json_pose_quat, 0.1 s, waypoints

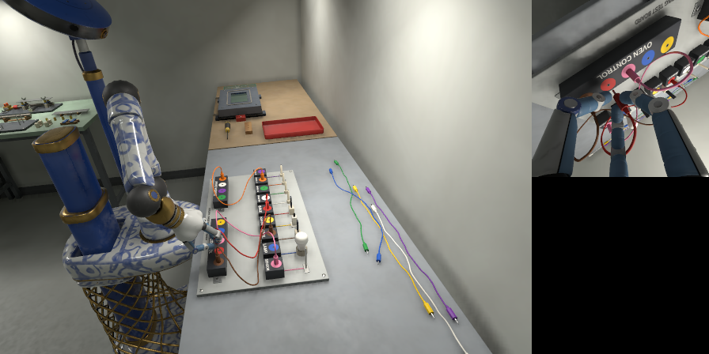R 287 -242 96, 52 29 -81, 65 47 59, 14, tips 0 -23 146, 13 0 145, -10 0 143. Base. Camera 412 -934 702, 4 85 -52, 99 -9 -7
{"arm": {"position": [0.287, -0.242, 0.096], "rotation": [0.170, 0.442, 0.841, 0.262], "gripper": 0.014, "thumb": [0.000, -0.023, 0.146], "index": [0.013, 0.000, 0.145], "middle": [-0.010, 0.000, 0.143]}, "base": [0.000, 0.000, 0.000]}

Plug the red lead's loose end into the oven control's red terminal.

{"arm": {"position": [0.289, -0.243, 0.087], "gripper": 0.012, "thumb": [0.000, -0.023, 0.147], "index": [-0.008, -0.003, 0.134], "middle": [0.010, -0.003, 0.133]}, "base": [0.000, 0.000, 0.001]}
